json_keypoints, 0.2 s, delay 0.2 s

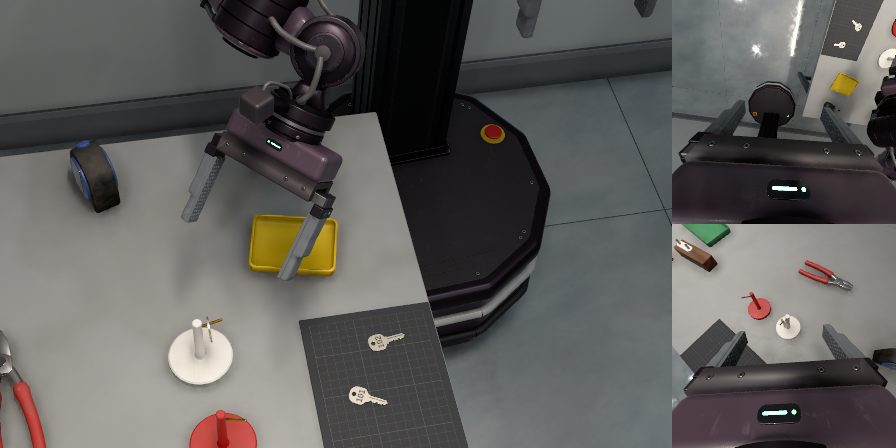R 544 -437 159, 46 -54 -71, -76 -65 0, 110. L 504 -92 361, 0 0 -100, 0 -100 0, 110. Camera 1167 -551 1097, -54 19 -82, 26 96 4
{"right": {"points": [488.8, -372.3, 243.8, 593.1, -394.2, 158.5, 494.4, -478.9, 158.8]}, "left": {"points": [504.3, -92.3, 481.1, 504.1, -157.1, 361.0, 504.2, -27.1, 361.3]}}

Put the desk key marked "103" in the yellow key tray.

{"right": {"points": [500.9, -364.6, 228.8, 586.5, -409.5, 144.6, 512.9, -461.3, 145.5]}, "left": {"points": [503.9, -92.1, 481.2, 503.8, -157.0, 361.2, 503.9, -27.0, 361.3]}}
